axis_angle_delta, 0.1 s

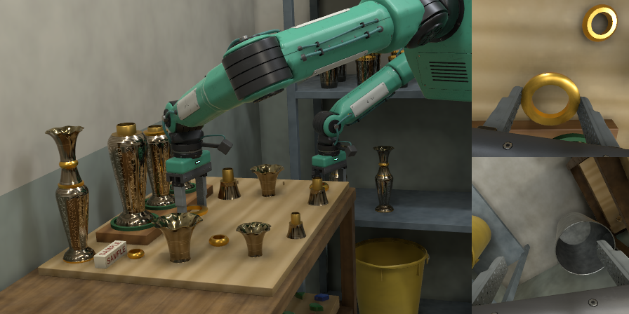R 561 -126 746, 0 0 -100, 0 100 0, 110. L 472 515 894, 0 0 -100, -20 98 0, 67. Base. Camera -692 1599 1394, 67 -71 -24, -74 -67 -6

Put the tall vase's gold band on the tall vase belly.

right position: 0.0 0.0 0.0
left position: 0.1 0.1 4.9; rotation: -0.03 0.03 1.00 2.0; gripper: 5.7
base: 0.0 0.0 0.0
